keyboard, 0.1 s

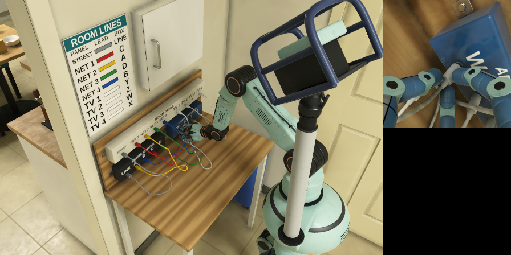R -48 1131 1294, -70 50 51, 31 -43 85, 12, tips 0 -14 147, 13 7 147, -12 7 147. Base. Camera 1200, 0 64 76, 100 1 0

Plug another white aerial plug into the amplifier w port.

> w1 x12 thumb 0 1 0 index 4 2 -1 middle 1 -1 0
